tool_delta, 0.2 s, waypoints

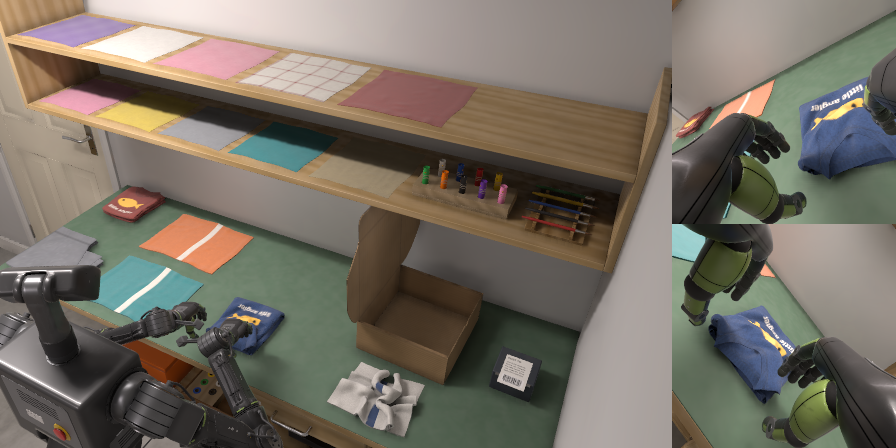R -299 1290 1191, 14 96 23, 9 -24 97, 49, tips 15 14 125, 22 79 125, 4 79 125, -13 79 122, -28 81 109. L -420 1283 1256, 15 96 24, -14 26 -96, 50, tips 15 -14 125, 21 -79 126, 4 -80 126, -13 -80 122, -28 -81 109. Base. Camera 1384, 0 58 82, 100 0 0

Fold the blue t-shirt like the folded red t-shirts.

R500501501500500500501t500500500i500500500m500500500r500500500 L500499501500500500499t500500500i500500500m500500500r500500500l500500500
